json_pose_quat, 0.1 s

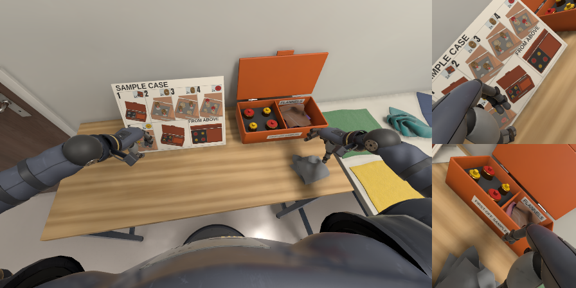R 399 -449 949, 0 0 -100, 98 18 0, 94, tips 15 -9 124, 23 98 127, 7 102 125, -10 40 66, -22 39 60. L 455 201 1003, 8 -3 -100, -90 43 -8, 28, tips 15 -25 124, 23 -68 126, 6 -69 125, -10 -40 66, -22 -39 59. Base. Head -8 58. Camera 118 -10 1527, 52 -7 -85, -14 -99 0
{"right": {"position": [0.399, -0.449, 0.949], "rotation": [0.001, -0.639, -0.770, 0.000], "gripper": 0.094, "thumb": [0.015, -0.009, 0.124], "index": [0.023, 0.098, 0.127], "middle": [0.007, 0.102, 0.125], "ring": [-0.010, 0.040, 0.066], "little": [-0.022, 0.039, 0.060]}, "left": {"position": [0.455, 0.201, 1.003], "rotation": [0.023, -0.535, 0.844, -0.035], "gripper": 0.028, "thumb": [0.015, -0.025, 0.124], "index": [0.023, -0.068, 0.126], "middle": [0.006, -0.069, 0.125], "ring": [-0.010, -0.040, 0.066], "little": [-0.022, -0.039, 0.059]}, "base": [0.000, 0.000, 0.000], "head": [-0.139, 1.013]}

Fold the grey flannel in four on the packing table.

{"right": {"position": [0.401, -0.441, 0.945], "rotation": [0.001, -0.601, -0.799, 0.000], "gripper": 0.072, "thumb": [0.015, 0.006, 0.124], "index": [0.024, 0.093, 0.126], "middle": [0.007, 0.090, 0.125], "little": [-0.021, 0.039, 0.060]}, "left": {"index": [0.023, -0.068, 0.125], "middle": [0.006, -0.068, 0.125], "ring": [-0.010, -0.041, 0.066], "little": [-0.021, -0.039, 0.059]}, "base": [0.000, 0.000, 0.001]}
